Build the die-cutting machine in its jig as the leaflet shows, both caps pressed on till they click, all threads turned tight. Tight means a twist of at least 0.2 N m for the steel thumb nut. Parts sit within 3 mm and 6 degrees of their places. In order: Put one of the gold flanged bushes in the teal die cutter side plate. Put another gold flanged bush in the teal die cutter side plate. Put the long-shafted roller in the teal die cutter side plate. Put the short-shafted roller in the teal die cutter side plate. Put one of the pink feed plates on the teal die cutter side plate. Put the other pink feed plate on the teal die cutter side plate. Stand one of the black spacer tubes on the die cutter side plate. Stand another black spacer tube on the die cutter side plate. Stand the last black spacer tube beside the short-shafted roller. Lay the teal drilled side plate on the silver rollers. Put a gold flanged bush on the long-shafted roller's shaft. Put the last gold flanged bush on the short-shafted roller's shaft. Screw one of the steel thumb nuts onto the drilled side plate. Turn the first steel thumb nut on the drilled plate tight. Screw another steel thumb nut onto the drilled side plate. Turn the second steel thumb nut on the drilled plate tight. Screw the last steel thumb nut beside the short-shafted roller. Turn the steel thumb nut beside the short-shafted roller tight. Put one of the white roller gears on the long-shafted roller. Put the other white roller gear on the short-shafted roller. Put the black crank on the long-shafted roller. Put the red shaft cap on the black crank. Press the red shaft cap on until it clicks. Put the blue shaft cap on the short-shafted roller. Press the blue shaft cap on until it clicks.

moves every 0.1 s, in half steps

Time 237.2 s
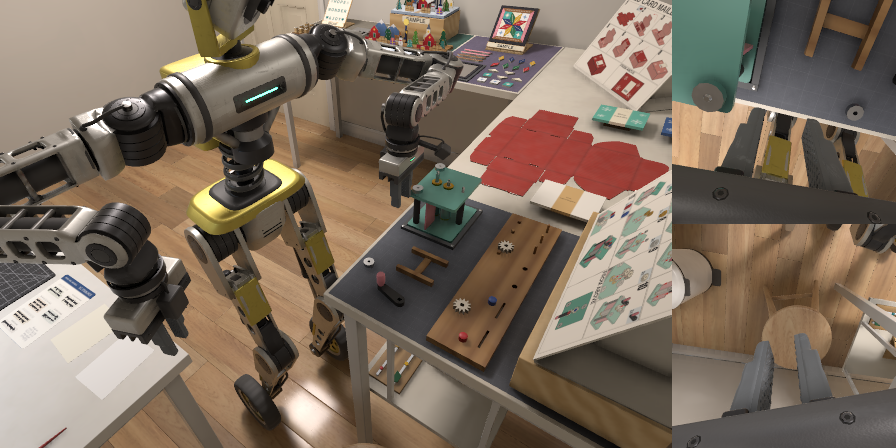C541 R429633337500600500526500596020e358578351 L525649436500600500440500420034e556603501

L468522467500418500500
L468520467500418500500
L468520467500418500500
L466520468500418500500e492528455
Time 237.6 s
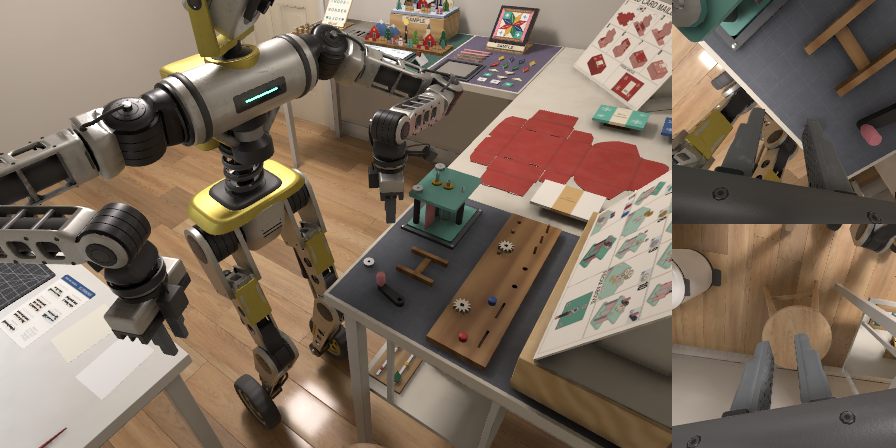C541 R429633337500600500526500596020e358578351 L517654428500600500505500400034e555611490

L466520468500418500500e494520454
L468520467500420500500e496512454
L468520467500420500500e492516457
L468520467498418501500e490512457
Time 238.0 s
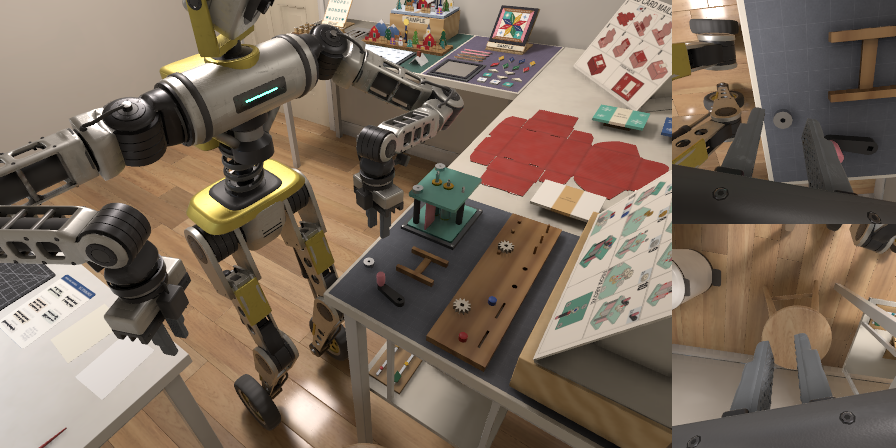C541 R429633337500600500526500596020e358578351 L510658421500600500561500420034e553615479

L469526469498418501500e487514460
L471532471500424500500
L480538481500450500500
L491540490500476500500
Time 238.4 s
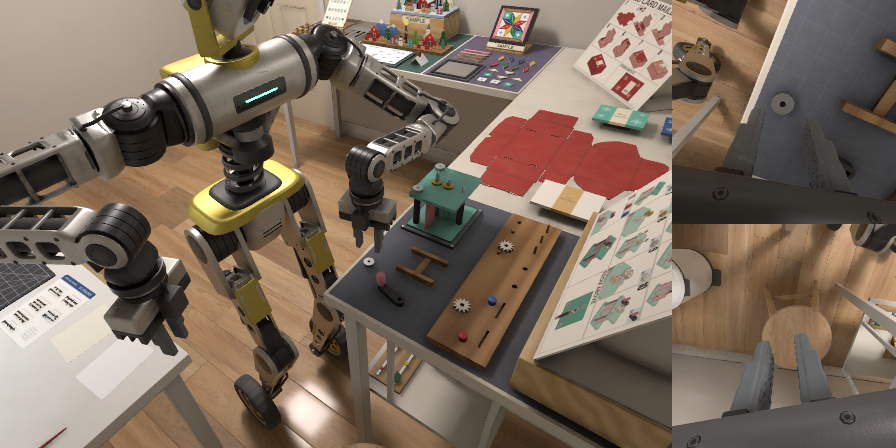C541 R429633337500600500526500596020e358578351 L505666416500600500589500455034e549620472

L498528499
hold
L500500500
hold
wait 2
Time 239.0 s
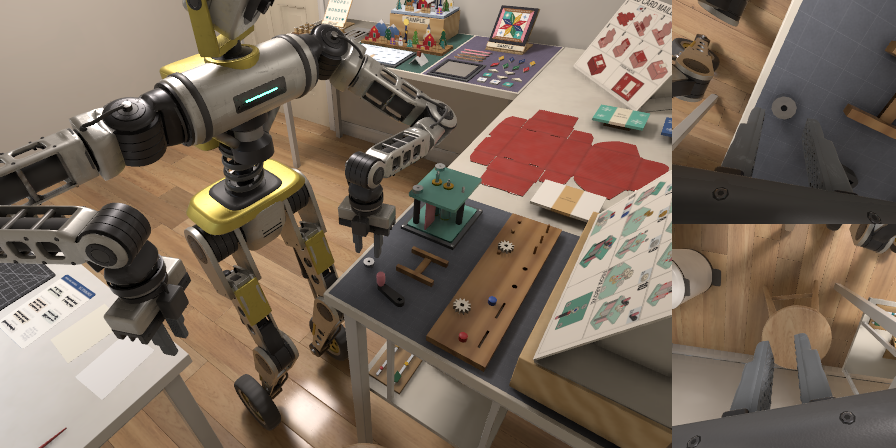C541 R429633337500600500526500596020e358578351 L505668416500600500590500457034e548621473

L501518502500500500507
L501536502
L501542502
L501536502
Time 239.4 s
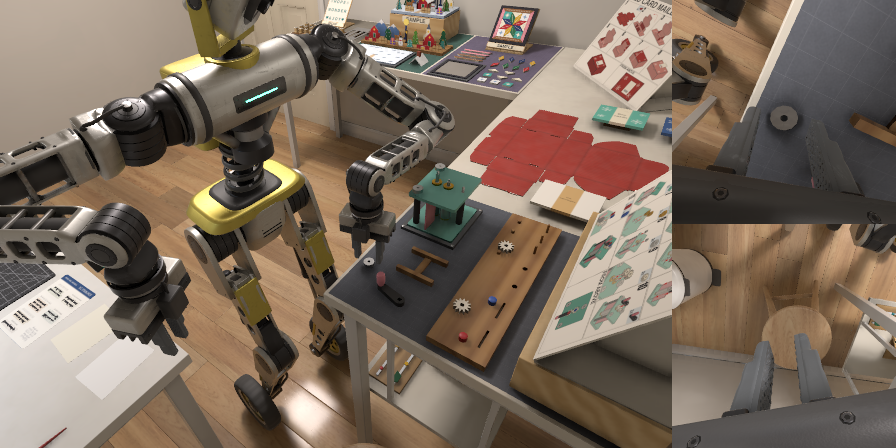C541 R429633337500600500526500596020e358578351 L505674416500600500590500457041e547623474

L500522500
L500508500
hold
hold
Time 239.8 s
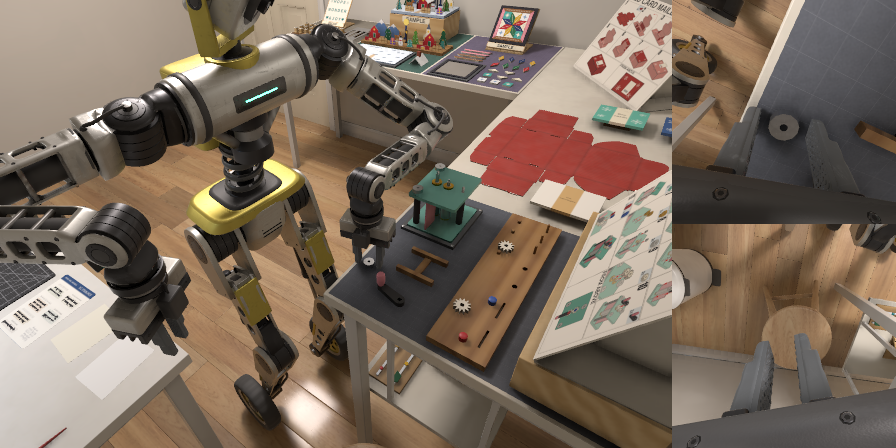C541 R429633337500600500526500596020e358578351 L505677416500600500590500457041e546624475

L500500500500500500460
hold
hold
hold
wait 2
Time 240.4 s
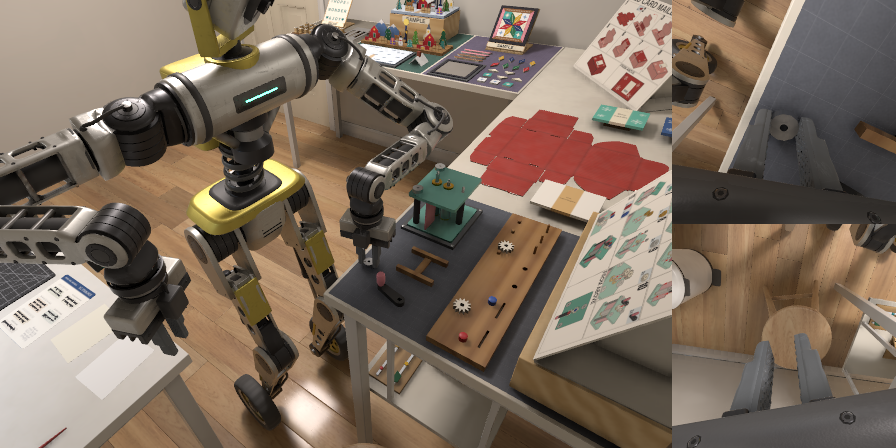C541 R429633337500600500526500596020e358578351 L505677416500600500590500457023e546624475

L500474500
L500444500498498501500
L502416501500494500500
L509404504500486500500e528450480
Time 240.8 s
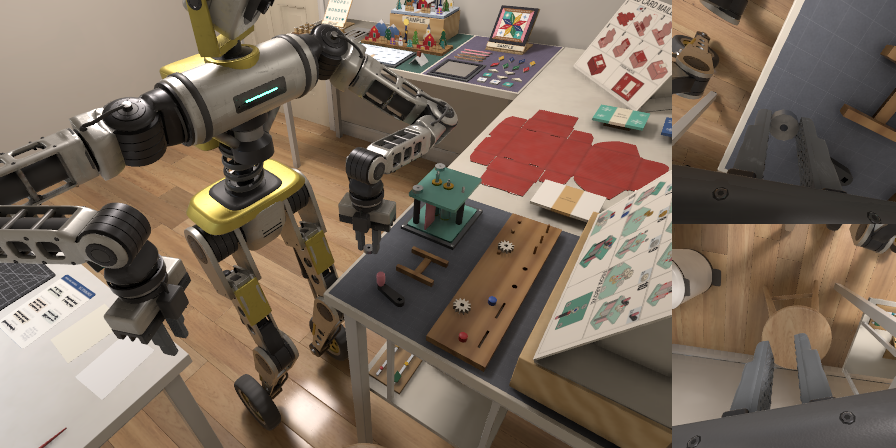C541 R429633337500600500526500596020e358578351 L505663416500600500592500460023e548621473

L526418512500462500500e539432498
L541442522502436499500e536444527
L549466526502424501500e520470544
L552480525501420502500
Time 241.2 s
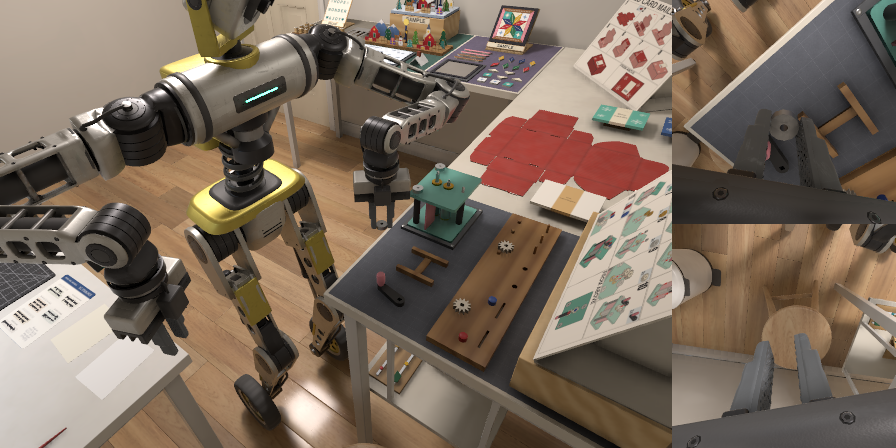C541 R429633337500600500526500596020e358578351 L514652421499600500600501506023e555610477

L553486527500418500500
L553486527502418499500
L552486525502418499500
L552486525500418500500
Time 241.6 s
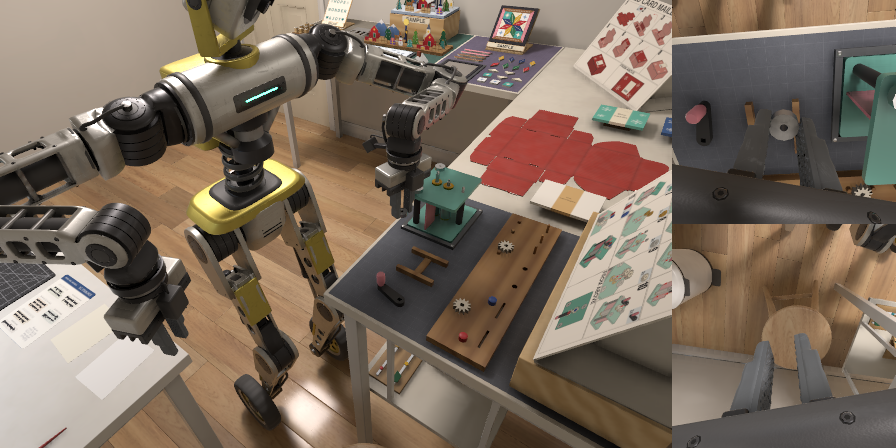C541 R429633337500600500526500596020e358578351 L526649426499600500578500563023e556607489

L553486527499420498500
L553484527500420500500
L551486526502418499500
L551486526502418499500
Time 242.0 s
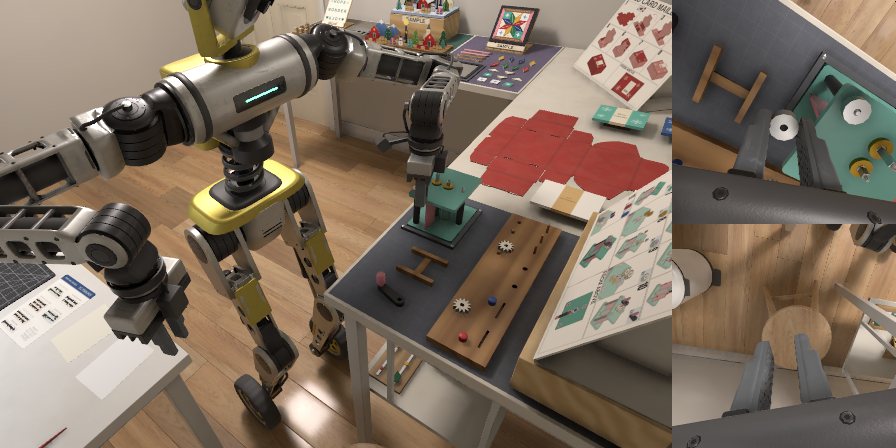C541 R429633337500600500526500596020e358578351 L536646431500600500535500594023e556604499

L552486525500420500500
L553484527500420500500
L553484527500418500500
L552484525500418500500
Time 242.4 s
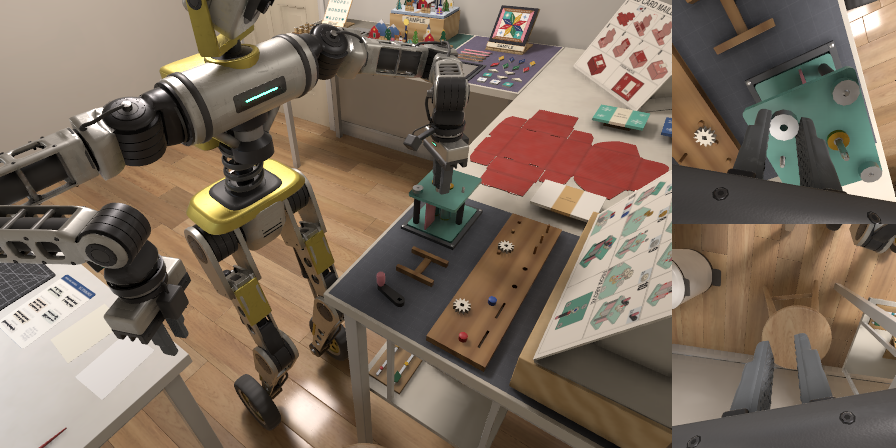C541 R429633337500600500526500596020e358578351 L548642438500600500468500595023e555599508

L552486525502420499500
L551488526502420499500
L551494526500422500500
L546504523500428500500
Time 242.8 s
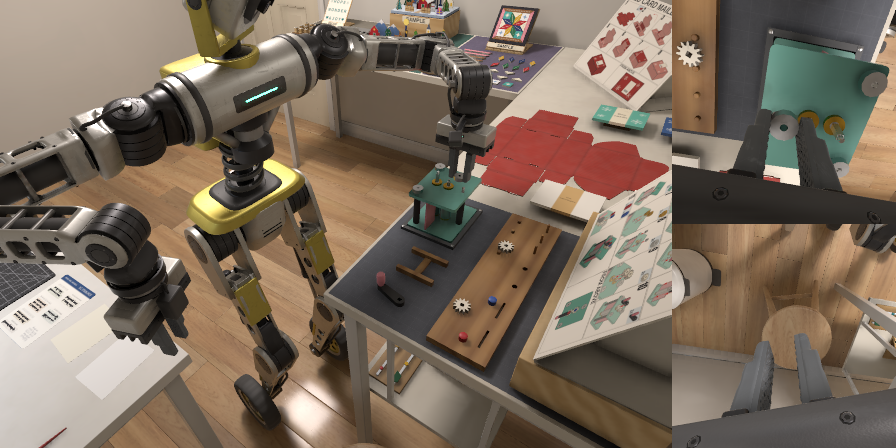C541 R429633337500600500526500596020e358578351 L559640443499600500420500560023e554596514

L529522515500456500500
L510536506499484498500
L500528500
hold
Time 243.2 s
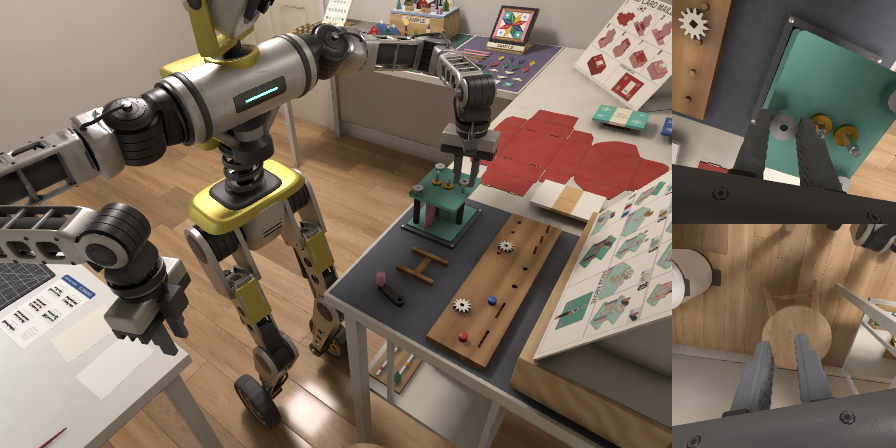C541 R429633337500600500526500596020e358578351 L562646444500600500413500549023e553596516

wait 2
L500502500
L499506498
L499508498
L500506500
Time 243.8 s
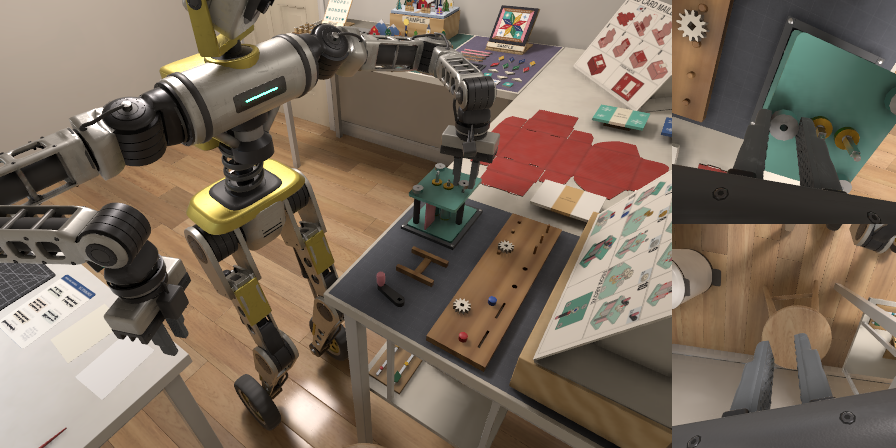C541 R429633337500600500526500596020e358578351 L562647444500600500413500549023e553597516

L500504500
L498504501
hold
L501502502
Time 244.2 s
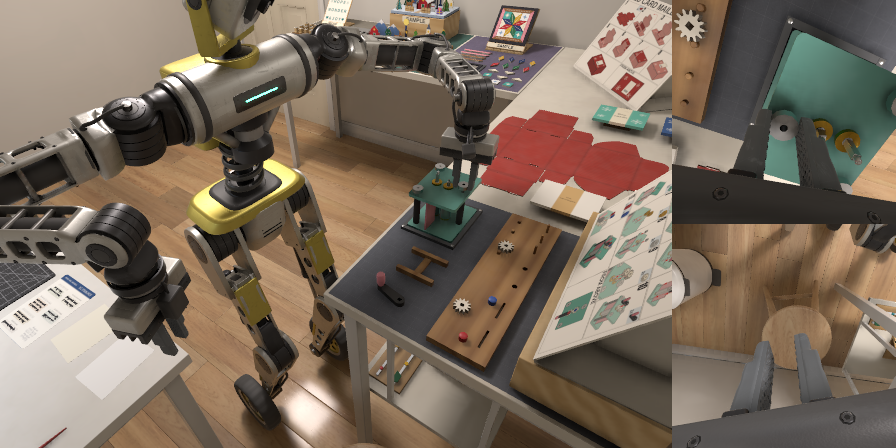C541 R429633337500600500526500596020e358578351 L562648444500600500413500549023e552597516

L501504502
L500506500
L500508500
L500506500
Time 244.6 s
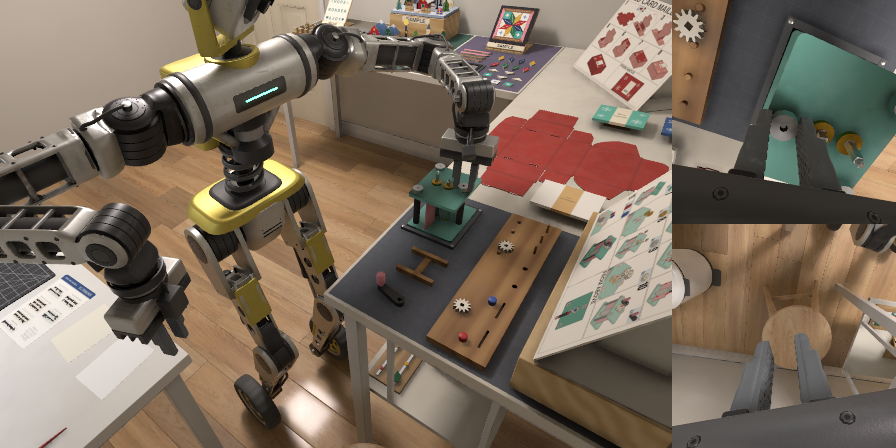C541 R429633337500600500526500596020e358578351 L562649444500600500413500549023e552597516

L500504500
hold
hold
L501502502501542502500e502492499
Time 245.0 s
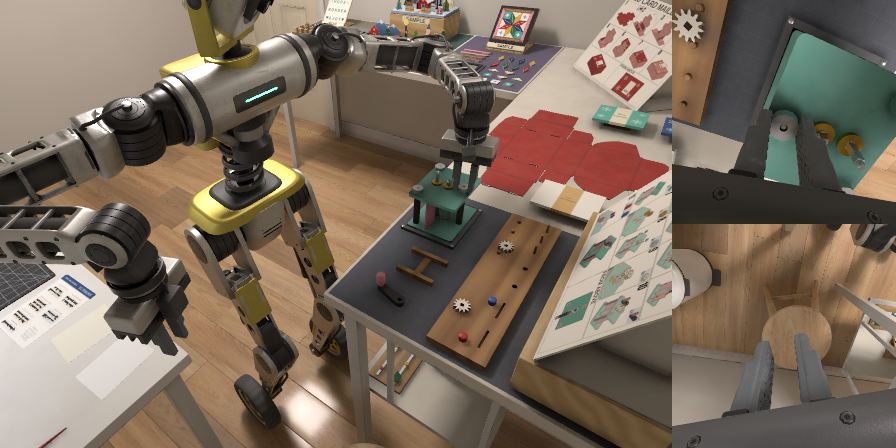C541 R429633337500600500526500596020e358578351 L562649444500600500413500549023e552597516

L501502502501586502500
L500502500500604500500
L500502500500604500500
L500502500500604500500
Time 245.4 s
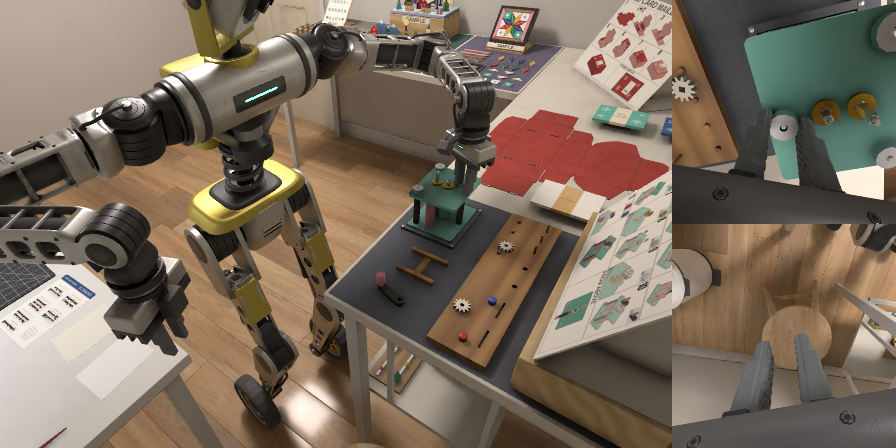C541 R429633337500600500526500596020e358578351 L562649444499600500465500594023e553596516

L500502500500606500500
L500502500500606500500
L502502499500604500500
L502502499498604501500
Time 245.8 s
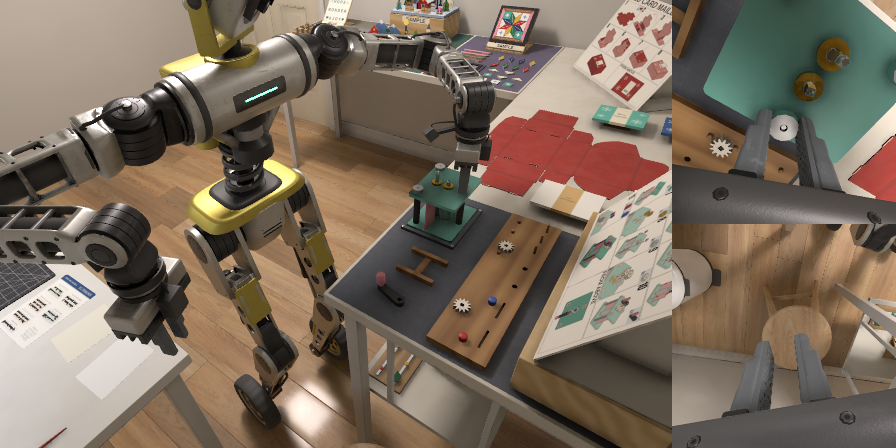C541 R429633337500600500526500596020e358578351 L562649444499600501541500591023e553596516

L501502498498606501500
L499502498498606501500
L499502498498604501500
L499502498498604501500
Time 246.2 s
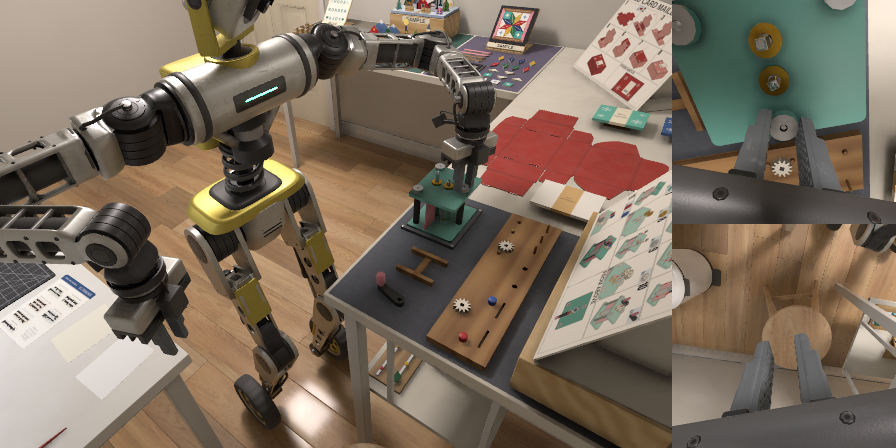C541 R429633337500600500526500596020e358578351 L562649445499600501593500536023e553595516

L499502498498606501500
L499502498498606501500
R500500500 L499502496498606501500
L499502496498604501500
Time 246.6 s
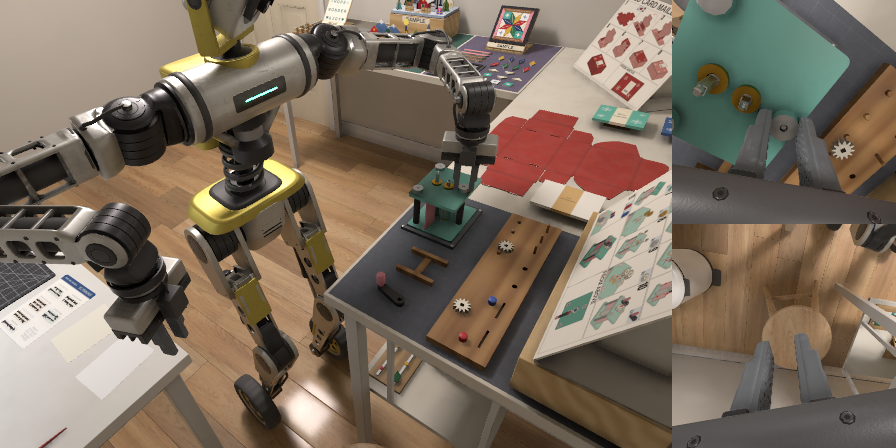C541 R429633337500600500526500596020e358578351 L562649445500600500592500460023e553595516

L497502497498604501500e502492499
L498502499498606501500
L498502499501606502500
L498502499500606500500
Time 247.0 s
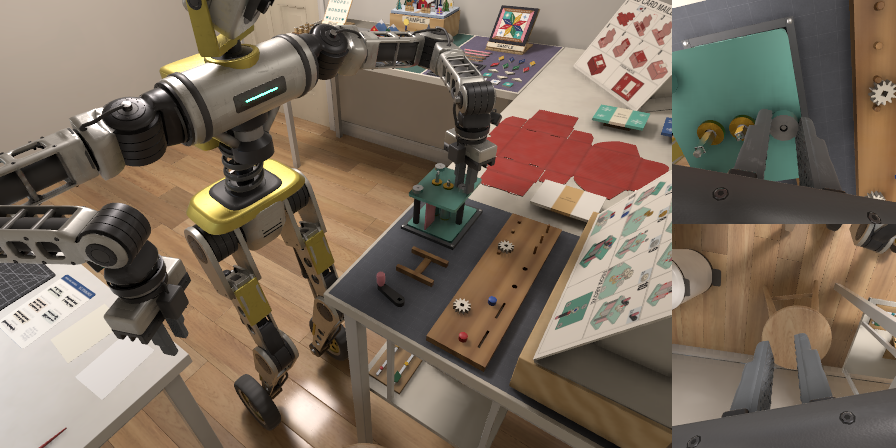C541 R429633337500600500526500596020e358578351 L562649444500600500537500407023e553593516

L498502499498606501500
L498502499501604502500
L498502499501604502500
L498502499500606500500
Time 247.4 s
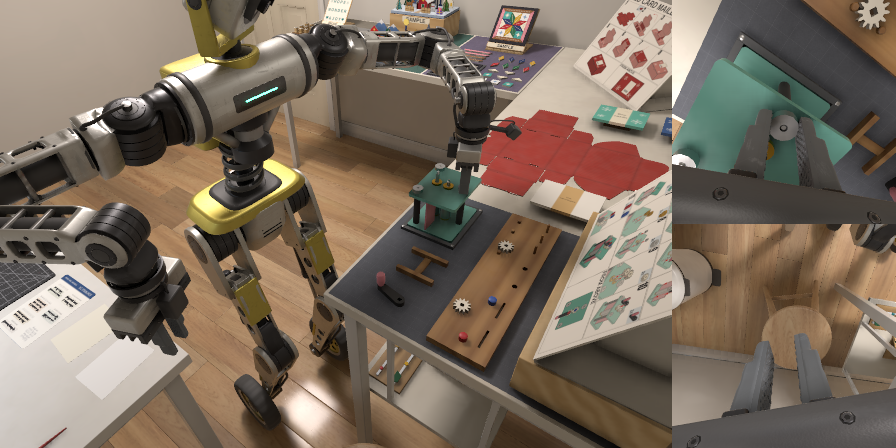C541 R429633337500600500526500596020e358578351 L562649444500600500461500408023e553593516

L498502501500606500500
L498502501501604502500
L498502501501598502500
L498502501500562500500
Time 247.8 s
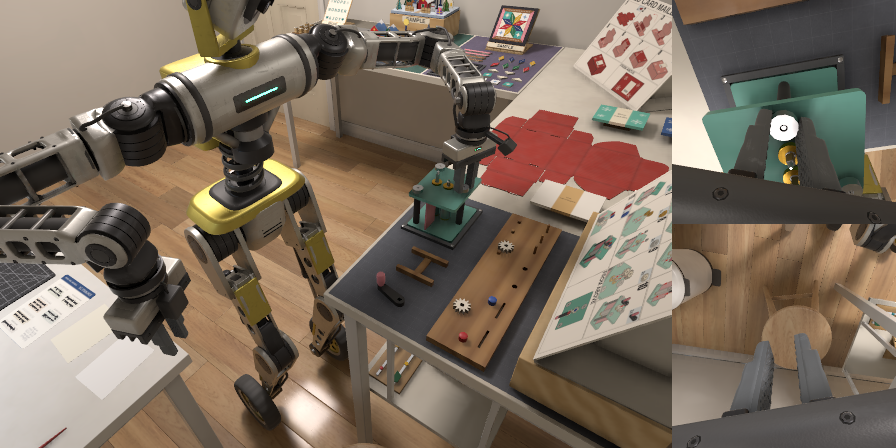C541 R429633337500600500526500596020e358578351 L562649444500600500408500460023e553593516

L498502501500522500500
hold
hold
L500500500500500500500
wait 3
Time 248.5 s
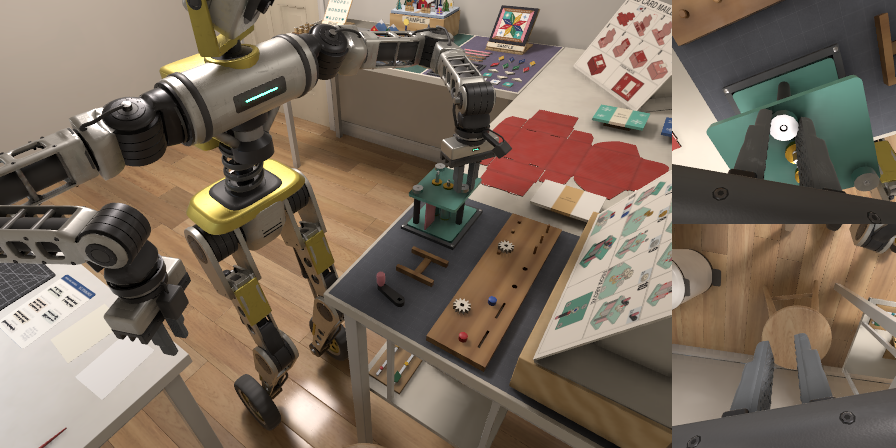C541 R429633337500600500526500596020e358578351 L562649444500600500405500470023e553593516

L498502501500498500510
L498502501501488502509
L500502500500452500500
L500500500500416500500
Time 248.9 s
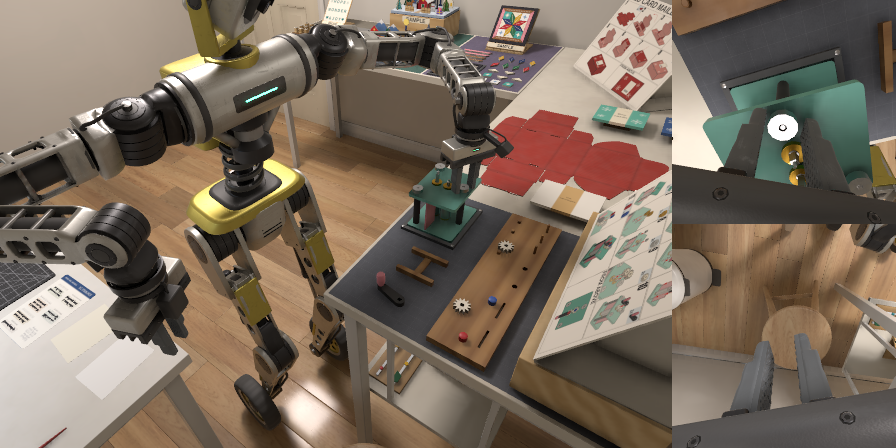C541 R429633337500600500526500596020e358578351 L562650444500600500411500455032e553593516

L500500500500396500500
L500500500500390500500
L500500500500390500500
L500500500500390500500
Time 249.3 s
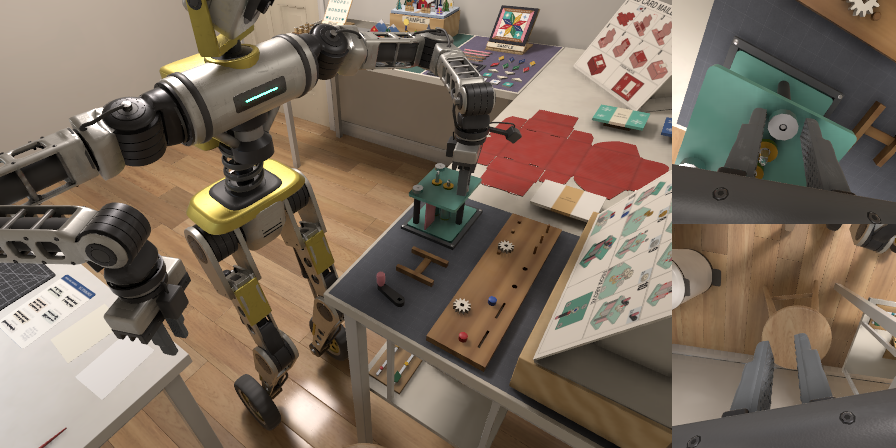C541 R429633337500600500526500596020e358578351 L562650444500600500469500405032e553594516

L500500500500390500500
L500500500500388500500
L500500500500388500500
L500500500500390500500
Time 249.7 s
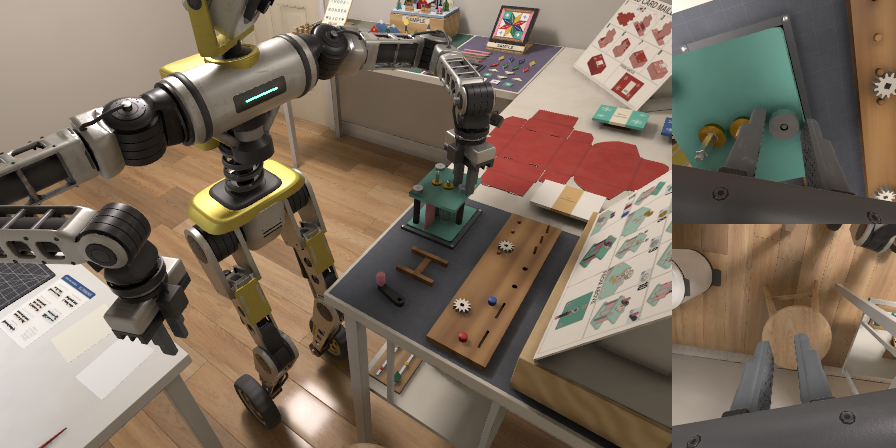C541 R429633337500600500526500596020e358578351 L562650444500600500549500413032e553595516

L500500500500390500500
L500500500500390500500
L500500500500390500500
L500500500500390500500e501496498
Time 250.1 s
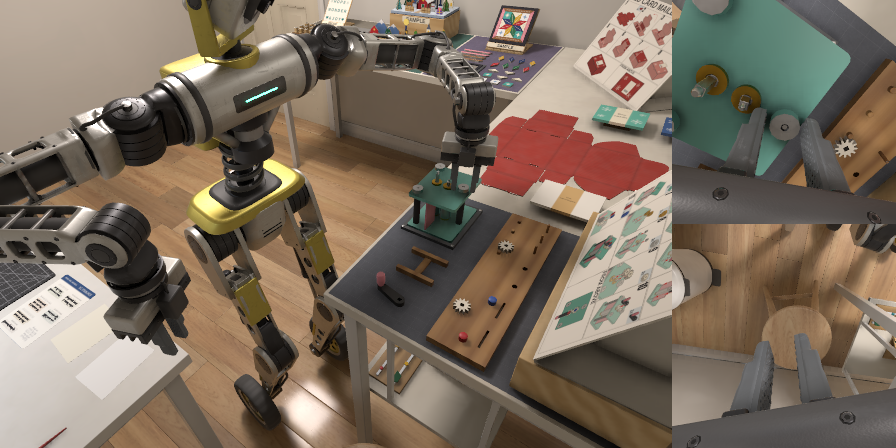C541 R429633337500600500526500596020e358578351 L562650444500600500597500477032e553596516

L500500500500388500500
L500500500500388500500
L500500500500390500500
L500500500500390500500
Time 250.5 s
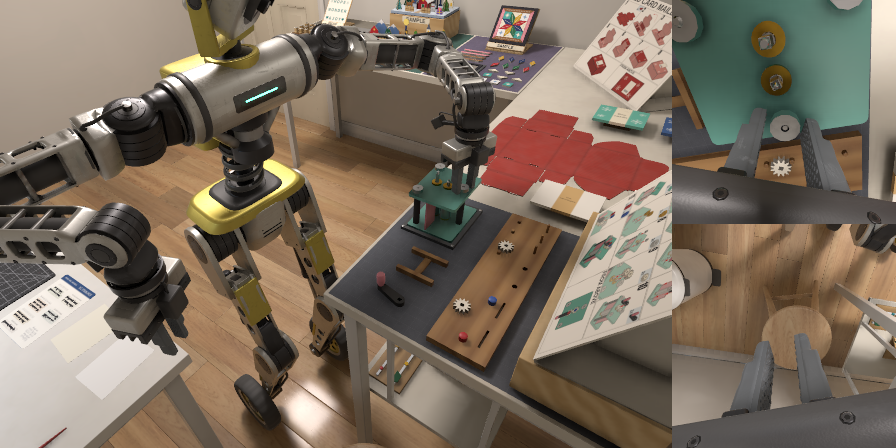C541 R429633337500600500526500596020e358578351 L562650444500600500583500556032e553596516

L500500500502390499500
L500500500502390501500
L500500500500388500500
L500500500500388500500
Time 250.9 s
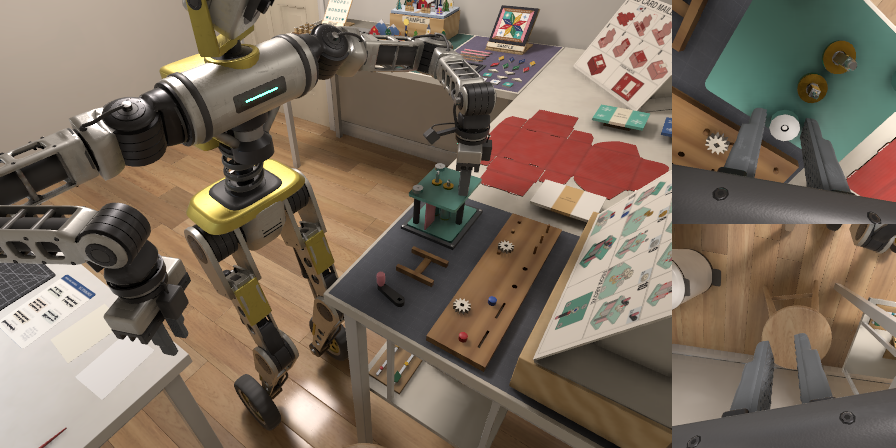C541 R429633337500600500526500596020e358578351 L562650444500600500515500599032e553597516

L500500500500390500500
L500500500500390500500
L500500500500390500500
L500500500500388500500
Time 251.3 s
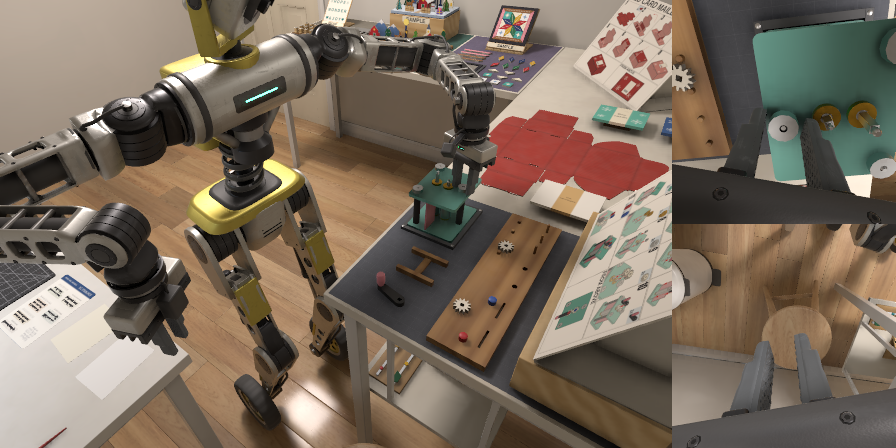C541 R429633337500600500526500596020e358578351 L562650444500600500446500584032e552598516

L500500500500388500500
L500500500502398499500
L500500500500436500500
L500500500500476500500
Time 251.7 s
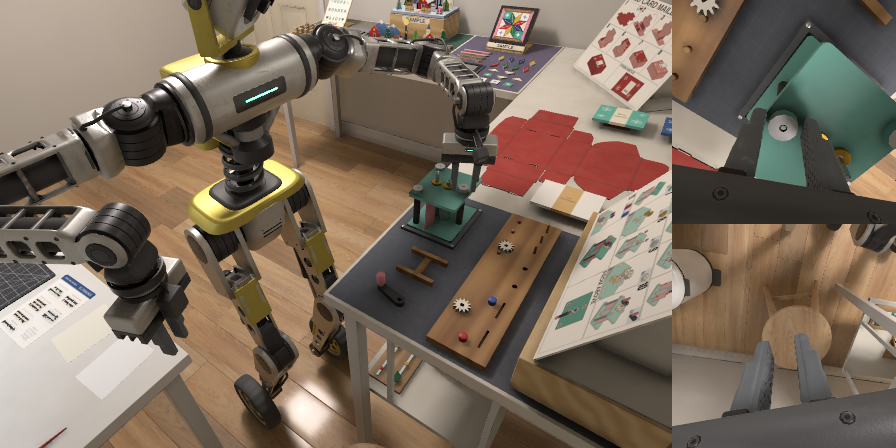C541 R429633337500600500526500596020e358578351 L562649444500600500402500521032e552599516

hold
hold
L500500500500546500469e502490501
L500500500500592500500
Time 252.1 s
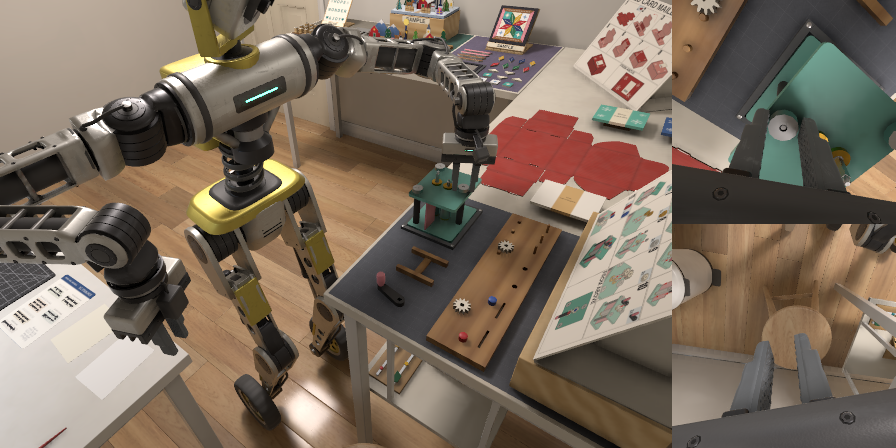C541 R429633337500600500526500596020e358578351 L562650444500600500405500532024e552599516

L500500500501610502500
L500500500501610502500
L500500500500610500500
L500500500498612501500
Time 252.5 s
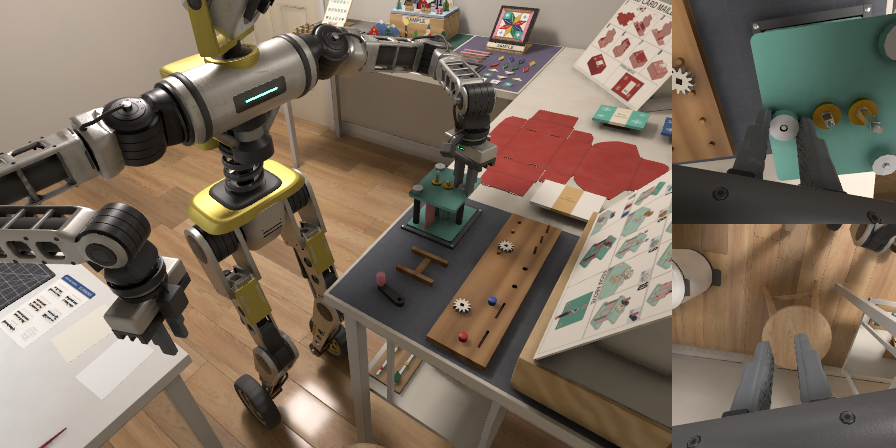C541 R429633337500600500526500596020e358578351 L562650444500600500458499591024e552598516

L500500500498612501500
L500500500500610500500
L500500500499610498500
L500500500498612501500
